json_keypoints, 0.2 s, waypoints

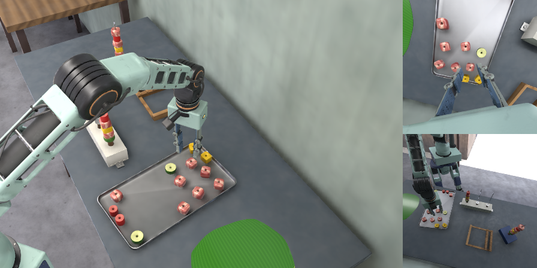R 570 -252 108, -1 1 -100, 6 100 1, 41. Base. Camera -187 -550 1042, 65 22 -73, 33 -95 1
{"arm": {"points": [571.4, -252.8, 227.6, 568.0, -282.1, 107.4, 571.9, -221.1, 107.9]}, "base": [0.0, 0.0, 0.000]}

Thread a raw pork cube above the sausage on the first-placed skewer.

{"arm": {"points": [568.1, -291.9, 204.6, 568.4, -322.3, 84.6, 565.4, -261.3, 84.7]}, "base": [0.1, 0.2, 0.000]}
